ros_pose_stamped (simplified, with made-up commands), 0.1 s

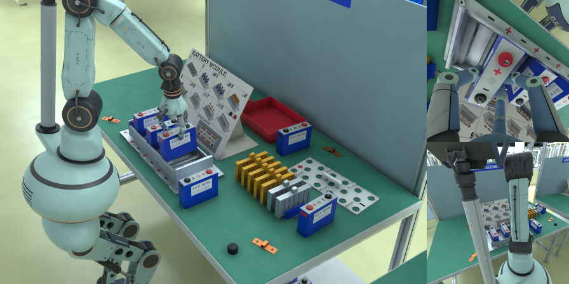R 235 -143 144, 2 1 -100, -1 100 1, 28, tips 0 -36 147, 9 12 142, -9 12 142. Base. Camera -495 -1528 1153, 45 70 -56, 84 -54 0
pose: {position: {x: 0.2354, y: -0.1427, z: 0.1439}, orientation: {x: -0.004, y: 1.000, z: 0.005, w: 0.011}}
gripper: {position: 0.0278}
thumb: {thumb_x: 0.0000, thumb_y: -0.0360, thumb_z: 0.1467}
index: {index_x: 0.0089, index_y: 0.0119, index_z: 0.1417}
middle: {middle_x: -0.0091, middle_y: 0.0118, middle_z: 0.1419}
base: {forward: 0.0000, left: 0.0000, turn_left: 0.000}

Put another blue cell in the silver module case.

pose: {position: {x: 0.2356, y: -0.1423, z: 0.1364}, orientation: {x: -0.004, y: 1.000, z: 0.004, w: 0.001}}
gripper: {position: 0.0126}
thumb: {thumb_x: 0.0000, thumb_y: 0.0049, thumb_z: 0.1257}
index: {index_x: 0.0091, index_y: -0.0142, index_z: 0.1329}
middle: {middle_x: -0.0091, middle_y: -0.0143, middle_z: 0.1335}
base: {forward: -0.0001, left: 0.0001, turn_left: 0.000}
